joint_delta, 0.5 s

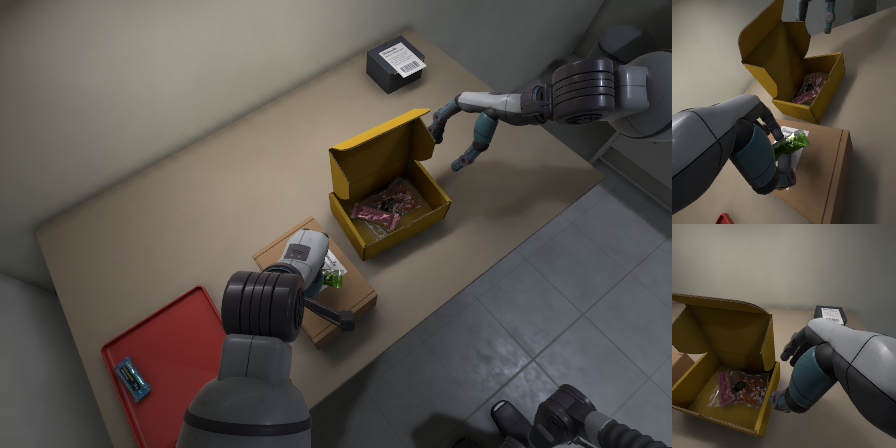R joints 67 54 -53 123 40 -63 83, 680 -124 148, 7 50 -86, 98 -19 -3, 61, tips 22 17 153, 30 99 155, 6 99 155. L joints 57 61 -38 117 70 -62 -2, 634 252 117, 0 0 -100, -71 70 0, 15, tips 24 -33 134, 26 -81 136, 9 -55 82. Torso joints 470. Base. Camera 413 335 776, 38 -24 -89, -61 -79 -4

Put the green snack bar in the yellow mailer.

R500500500500500501500501t500500500i500500501m500499500 L547377443523424431547496t500498499i501504499m500500500 B500500500
